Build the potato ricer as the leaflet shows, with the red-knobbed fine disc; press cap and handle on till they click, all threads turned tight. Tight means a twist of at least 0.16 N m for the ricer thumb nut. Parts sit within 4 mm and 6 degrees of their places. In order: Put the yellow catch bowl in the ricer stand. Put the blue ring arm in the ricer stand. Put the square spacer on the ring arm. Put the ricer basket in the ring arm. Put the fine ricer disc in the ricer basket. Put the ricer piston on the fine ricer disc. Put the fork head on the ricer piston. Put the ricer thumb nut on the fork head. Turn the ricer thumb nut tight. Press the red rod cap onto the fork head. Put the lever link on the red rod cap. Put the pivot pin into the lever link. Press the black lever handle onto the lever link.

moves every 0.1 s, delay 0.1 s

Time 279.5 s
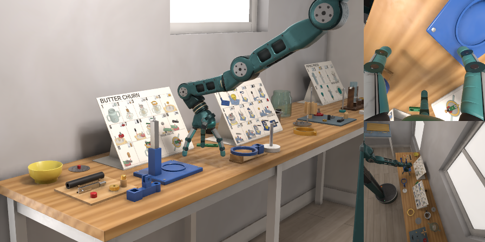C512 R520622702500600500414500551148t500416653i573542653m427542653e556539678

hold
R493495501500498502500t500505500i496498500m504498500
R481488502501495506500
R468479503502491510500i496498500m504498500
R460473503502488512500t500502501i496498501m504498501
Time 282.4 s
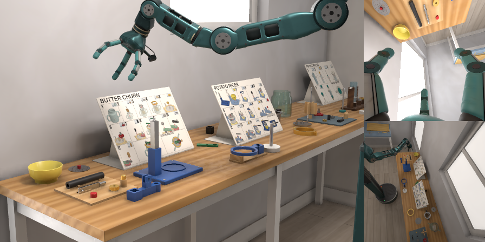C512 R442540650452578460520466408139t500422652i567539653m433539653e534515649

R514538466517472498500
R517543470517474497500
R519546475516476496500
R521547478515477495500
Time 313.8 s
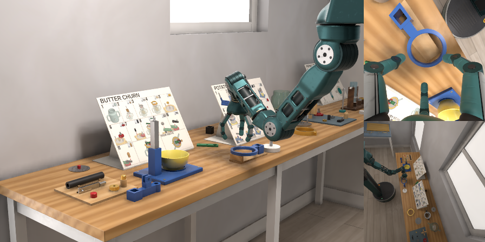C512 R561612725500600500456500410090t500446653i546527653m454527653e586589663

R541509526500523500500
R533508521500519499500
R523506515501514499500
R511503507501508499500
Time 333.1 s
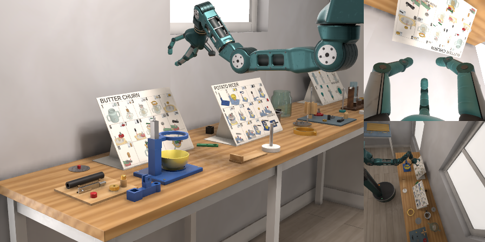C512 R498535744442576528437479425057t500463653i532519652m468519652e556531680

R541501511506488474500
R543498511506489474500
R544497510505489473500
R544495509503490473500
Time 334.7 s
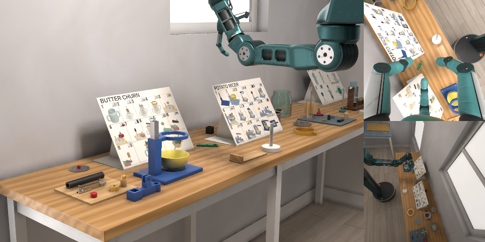C512 R554527753530592525481531407057t500463653i532519652m468519652e563526686

B509500495
R500500501 B519500490
B530500484
B540499479
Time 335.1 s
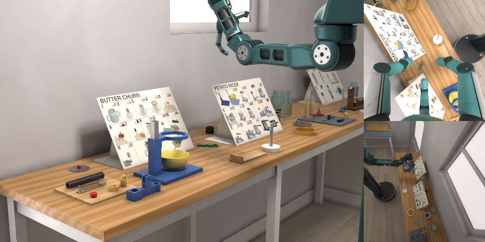C512 R553526758530592524479531407057t500463653i532519652m468519652e559526692

B548499474
B555498471
R500500501 B561498468
B566498466
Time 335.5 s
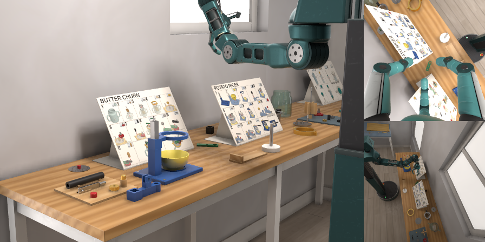C512 R546526778533592521471531409057t500463653i532519652m468519652e548526711

B570498465
B571498463
B570497463
B568497463
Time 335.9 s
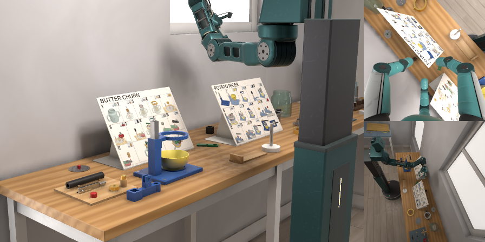C512 R540527804535592517462531413057t500463653i532519652m468519652e535526736

B565498466
B560498471
B554498473
B546499476
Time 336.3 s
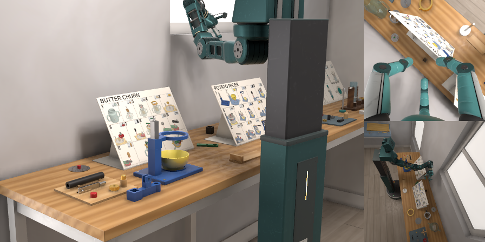C512 R538527826536592514454531417057t500463653i532519652m468519652e526526760

B538499481
B528499486
R502498497 B517499491
B507500497
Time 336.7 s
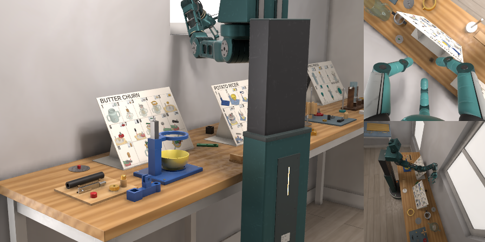C512 R537527838537592512450531419057t500463653i532519652m468519652e522526771

hold
hold
hold
hold
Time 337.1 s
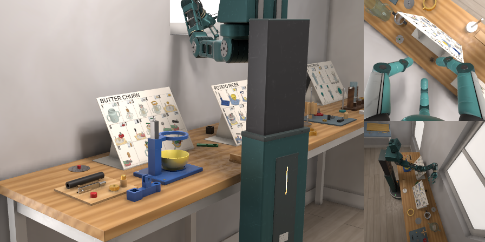C512 R537526837537592513450531419057t500463653i532519652m468519652e522526771

hold
hold
hold
hold
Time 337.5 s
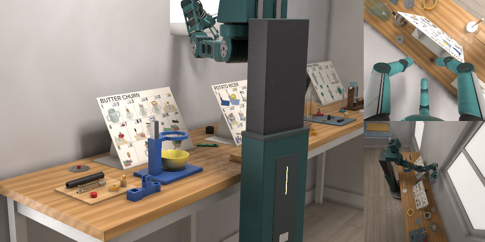C512 R537527837537592512450531419057t500463653i532519652m468519652e522526771

R499513499
R498529500
R498543500499499500500
R497550499
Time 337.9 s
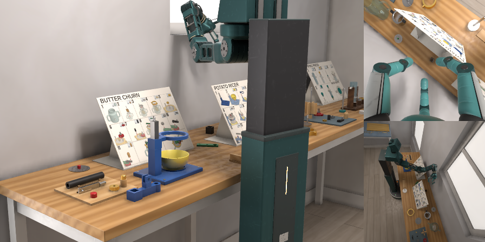C512 R537537837537592512450531419057t500463653i532519652m468519652e522535771

R497554498499499500500
R497554498498499500500
R497554498
R497554498499499500500
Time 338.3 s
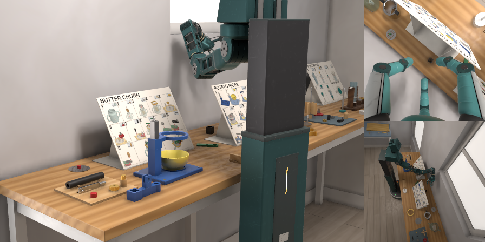C512 R536559836536592511451529418057t500463653i532519652m468519652e523552766

R497554499
R497554499499499500500
R497554498
R498554498499499500500
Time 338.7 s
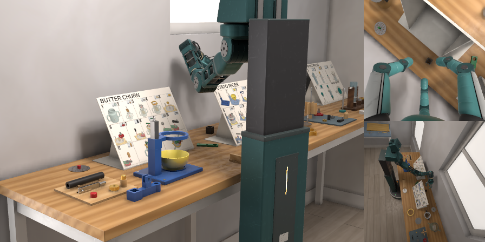C512 R535583836536593510452528417057t500463653i532519652m468519652e525565760

R498553498
R497554498499499500500
R497552499
R497549499499499500500
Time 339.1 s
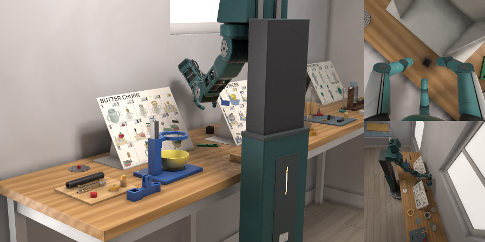C512 R534605835537593509453527416057t500463653i532519652m468519652e526573755

R498539499
R499528499500499500500
R499514499
R500505499
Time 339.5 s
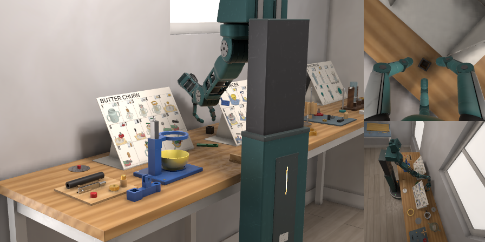C512 R533618835537593509454526415057t500463653i532519652m468519652e526576753

hold
hold
R500507501
R500515501
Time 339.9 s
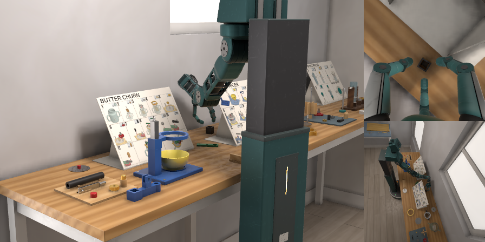C512 R533619835537593509454527415057t500463653i532519652m468519652e526576753

R501520501
R501521501
R501519500
R500515500500500500500
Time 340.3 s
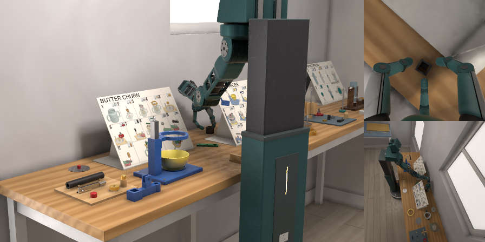C512 R533627835537593509454526415057t500463653i532519652m468519652e527576753

R500508500
hold
hold
Rt500503500i498499500m502499500
Rt500505500i496498500m504498500
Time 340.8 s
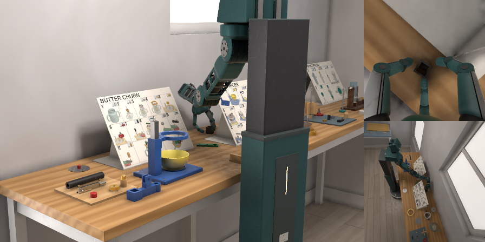C512 R533629835537593509454526415057t500464653i532518652m468518652e527576753

Rt500505500
Rt500505500i496498500m504498500
Rt500505500i496498500m504498500
Rt500505500i496498500m504498500
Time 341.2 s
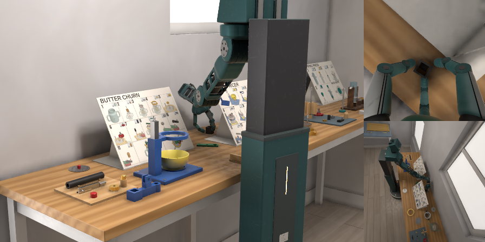C512 R533629835537593509454526415045t500470653i527516652m473516652e527576753

Rt500505500i496498500m504498500
Rt500505500i496498500m504498500
Rt500505500i496498500m504498500
Rt500503500i496498500m504498500
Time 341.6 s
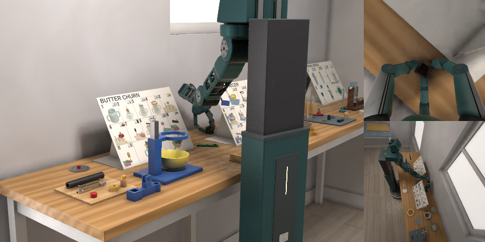C512 R533629835537593509454526415036t500476653i524514653m476514653e527576753

Rt500503499i496498499m503498499
Rt500507497i491495496m508495496
Rt500511495i486492494m513492494
Ri487492494
R500499500
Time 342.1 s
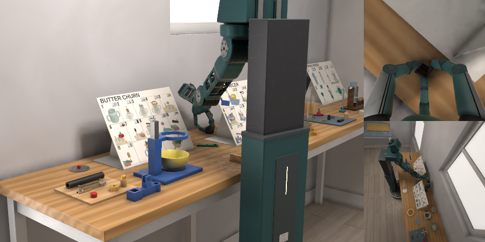C512 R533629835537593509454526415032t500478652i522513652m478513652e527576753

R500492500
R500484500
R500478500i487493494
R500477500
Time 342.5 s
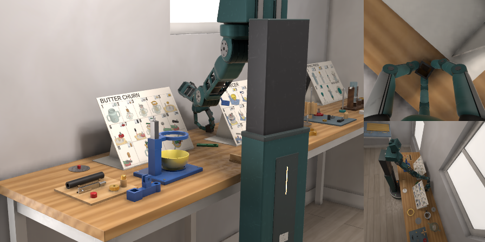C512 R533625835537593509454526415031t500479652i522513652m478513652e527576753

R500479500
R500484500
R500491500
hold
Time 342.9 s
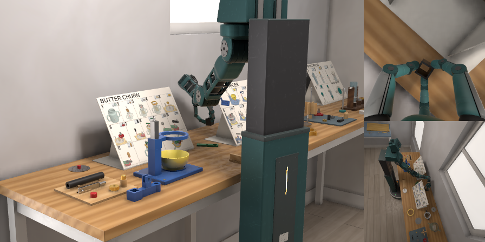C512 R533617835537593509454526415031t500479652i522513652m478513652e527575753

hold
hold
R498487498501500500500
R496472496502499500500
